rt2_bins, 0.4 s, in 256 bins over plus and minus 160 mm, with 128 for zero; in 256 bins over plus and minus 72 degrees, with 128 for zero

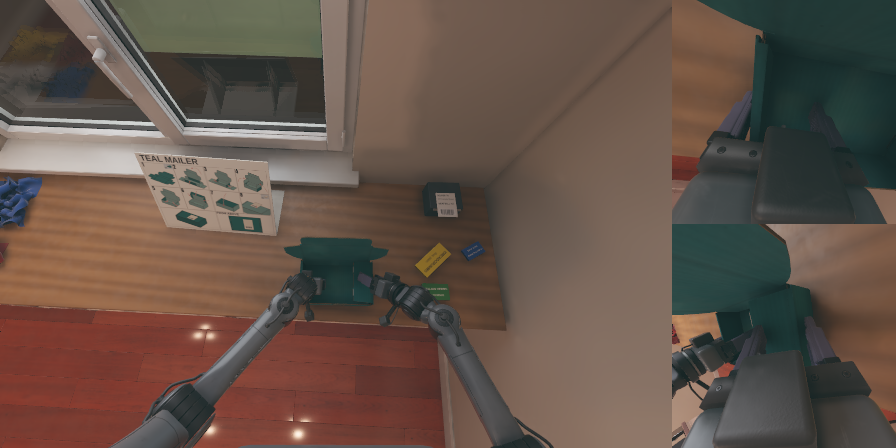R 378 -108 819, 45 49 -75, -1 -83 -56, 57. L 374 90 757, 24 -2 -97, -3 -100 2, 79. Base. Head 0 69. Camera 216 0 1724, 36 0 -93, 0 -100 0

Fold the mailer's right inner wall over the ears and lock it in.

0 129 134 123 102 122 126 102 128 128 128 128 128 128 39 128 128 128 128 128
